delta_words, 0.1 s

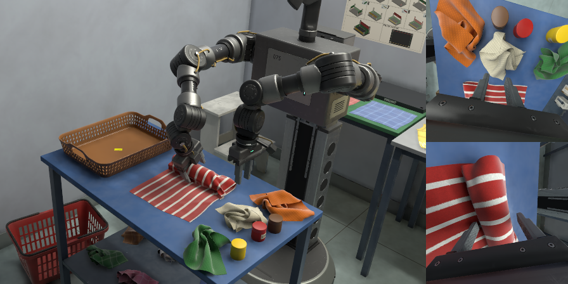R -5 905 1495, 29 87 39, 53 -49 69, 84. L 149 804 1299, 0 100 0, -69 0 -73, 34. Base. Camera 947, 3 47 88, 100 -7 0

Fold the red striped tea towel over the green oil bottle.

R up 2 away 1 tipnear 6 tipleft 4 L away 1 tipaway 0 B500500500
